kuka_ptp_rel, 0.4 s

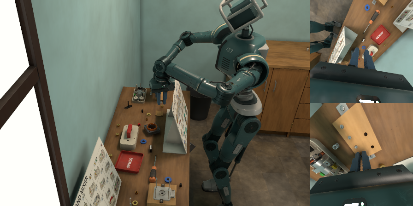R joints 64 46 -97 85 -107 64 -18, 461 -273 33, -1 -1 -100, -88 48 0, 8. L joints 98 52 -85 88 -85 102 138, 500 296 370, 0 -1 -100, 98 18 0, 16. Torso joints 477. Base. Camera 654 1619 1275, -8 -82 -56, -100 8 2

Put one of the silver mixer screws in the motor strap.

R: PTP_REL {A1 2.62, A2 1.08, A3 2.98, A4 -0.52, A5 2.54, A6 4.32, A7 8.80}
R: GRIP(0.0)
L: PTP_REL {A1 -0.03, A2 -0.12, A3 -0.03, A4 -0.18, A5 -0.02, A6 -0.01, A7 -0.07}
